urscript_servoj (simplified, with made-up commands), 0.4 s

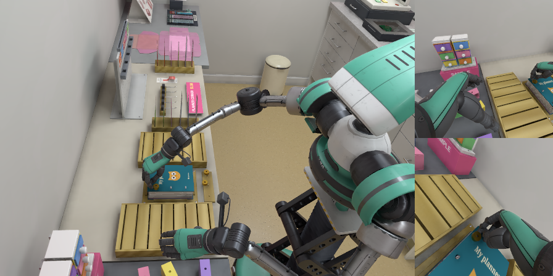R joints 61 44 -67 80 53 -47 24, 625 -205 36, 5 2 -100, 96 27 5, 0, tips 16 61 114, 26 56 125, 4 44 118, -10 43 56, -22 41 51. L joints 31 24 -14 107 44 -77 37, 548 114 170, 0 -56 -83, -100 0 -1, 96, tips 15 12 123, 21 -106 124, 4 -106 125, -13 -107 122, -28 -104 102. Torso joints 301. Base. Camera 640 631 1001, -18 -73 -65, -98 16 9
right: servoj([1.0643, 0.7688, -1.1713, 1.4033, 0.9236, -0.8202, 0.4124])
right: rq_move(255)
right: set_thumb([0.016, 0.061, 0.114])
right: set_index([0.026, 0.056, 0.125])
right: set_middle([0.004, 0.044, 0.118])
right: set_ring([-0.010, 0.043, 0.056])
right: set_little([-0.022, 0.041, 0.051])
left: servoj([0.5374, 0.4181, -0.2387, 1.8740, 0.7686, -1.3525, 0.6500])
left: rq_move(0)
left: set_thumb([0.015, 0.012, 0.123])
left: set_index([0.021, -0.106, 0.124])
left: set_middle([0.004, -0.106, 0.125])
left: set_ring([-0.013, -0.107, 0.122])
left: set_little([-0.028, -0.104, 0.102])
set_torso([0.301])
set_base([0.000, 0.000, 0.0000])

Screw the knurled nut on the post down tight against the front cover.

right: servoj([1.0699, 0.7741, -1.1778, 1.4116, 1.0124, -0.8266, 0.2925])
right: rq_move(231)
right: set_thumb([0.015, 0.031, 0.123])
right: set_index([0.025, 0.066, 0.126])
right: set_middle([0.007, 0.064, 0.125])
right: set_ring([-0.010, 0.041, 0.062])
right: set_little([-0.021, 0.039, 0.057])
left: servoj([0.5337, 0.4200, -0.2366, 1.8810, 0.7692, -1.3535, 0.6516])
set_base([0.000, 0.000, 0.0002])
